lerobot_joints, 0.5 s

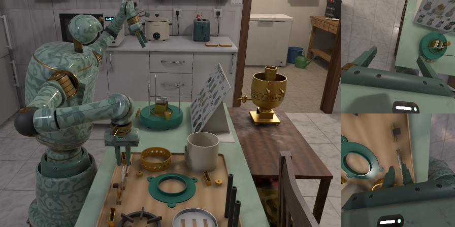R joints 130 93 -105 106 -131 122 -119, 418 -520 107, 0 0 -100, -100 0 0, 20. L joints 162 74 -94 121 162 -136 100, 415 342 346, 42 0 -91, -1 -100 0, 110. Torso joints 179. Base. Camera 593 -1443 705, -1 91 -41, 100 2 1
{"right_j1.pos": 129.7, "right_j2.pos": 93.4, "right_j3.pos": -104.7, "right_j4.pos": 105.9, "right_j5.pos": -130.9, "right_j6.pos": 121.9, "right_j7.pos": -119.1, "right_grip.pos": 19, "left_j1.pos": 161.8, "left_j2.pos": 74.0, "left_j3.pos": -94.2, "left_j4.pos": 121.2, "left_j5.pos": 161.6, "left_j6.pos": -135.7, "left_j7.pos": 100.3, "left_grip.pos": 100, "t1.pos": 178.9, "forward.pos": 0.0, "left.pos": 0.0, "turn_left.pos": 0.0}

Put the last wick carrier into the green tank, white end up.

{"right_j1.pos": 127.5, "right_j2.pos": 95.1, "right_j3.pos": -106.8, "right_j4.pos": 107.6, "right_j5.pos": -128.8, "right_j6.pos": 115.1, "right_j7.pos": -114.9, "right_grip.pos": 19, "left_j1.pos": 161.8, "left_j2.pos": 73.9, "left_j3.pos": -94.2, "left_j4.pos": 121.2, "left_j5.pos": 161.6, "left_j6.pos": -135.7, "left_j7.pos": 100.3, "left_grip.pos": 100, "t1.pos": 178.9, "forward.pos": 0.0, "left.pos": 0.1, "turn_left.pos": 0.0}
